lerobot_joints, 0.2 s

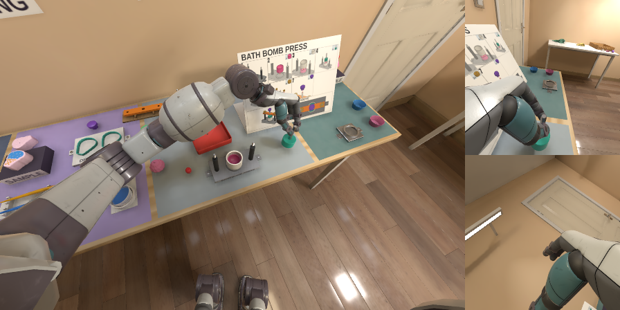R joints 40 51 45 133 73 -62 91, 528 -435 654, 63 78 5, 76 -62 20, 119, tips 21 -14 152, 30 130 154, 6 130 155. L joints 69 22 -54 104 72 -63 27, 605 -176 114, -44 -44 -79, -70 71 0, 0, tips 21 -46 153, 24 -72 155, 9 -54 79. Torso joints 467. Base. Head 4 59. Camera 191 5 591, 52 4 -85, 8 -100 0
{"right_j1.pos": 39.6, "right_j2.pos": 51.2, "right_j3.pos": 44.6, "right_j4.pos": 133.2, "right_j5.pos": 72.7, "right_j6.pos": -62.0, "right_j7.pos": 91.3, "right_grip.pos": 100, "right_thumb_x.pos": 21.3, "right_thumb_y.pos": -13.6, "right_thumb_z.pos": 151.9, "right_index_x.pos": 30.0, "right_index_y.pos": 129.6, "right_index_z.pos": 153.6, "right_middle_x.pos": 5.7, "right_middle_y.pos": 130.2, "right_middle_z.pos": 154.5, "left_j1.pos": 69.1, "left_j2.pos": 22.5, "left_j3.pos": -53.7, "left_j4.pos": 103.8, "left_j5.pos": 71.7, "left_j6.pos": -63.3, "left_j7.pos": 26.9, "left_grip.pos": 0, "left_thumb_x.pos": 20.9, "left_thumb_y.pos": -45.6, "left_thumb_z.pos": 152.6, "left_index_x.pos": 24.1, "left_index_y.pos": -72.0, "left_index_z.pos": 154.6, "left_middle_x.pos": 8.9, "left_middle_y.pos": -54.4, "left_middle_z.pos": 79.4, "t1.pos": 466.8, "forward.pos": 0.0, "left.pos": 0.0, "turn_left.pos": 0.0, "pan.pos": 4.5, "tilt.pos": 58.7}

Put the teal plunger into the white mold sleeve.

{"right_j1.pos": 39.6, "right_j2.pos": 51.3, "right_j3.pos": 44.6, "right_j4.pos": 133.4, "right_j5.pos": 72.6, "right_j6.pos": -62.0, "right_j7.pos": 91.4, "right_grip.pos": 100, "right_thumb_x.pos": 21.2, "right_thumb_y.pos": -13.5, "right_thumb_z.pos": 151.9, "right_index_x.pos": 30.0, "right_index_y.pos": 129.5, "right_index_z.pos": 153.6, "right_middle_x.pos": 5.7, "right_middle_y.pos": 130.2, "right_middle_z.pos": 154.5, "left_j1.pos": 69.4, "left_j2.pos": 25.0, "left_j3.pos": -52.1, "left_j4.pos": 106.2, "left_j5.pos": 73.3, "left_j6.pos": -64.4, "left_j7.pos": 27.6, "left_grip.pos": 0, "left_thumb_x.pos": 23.6, "left_thumb_y.pos": -57.7, "left_thumb_z.pos": 148.6, "left_index_x.pos": 26.0, "left_index_y.pos": -59.0, "left_index_z.pos": 150.0, "left_middle_x.pos": 8.9, "left_middle_y.pos": -55.4, "left_middle_z.pos": 78.7, "t1.pos": 466.8, "forward.pos": 0.1, "left.pos": 0.1, "turn_left.pos": 0.0, "pan.pos": 4.5, "tilt.pos": 58.6}
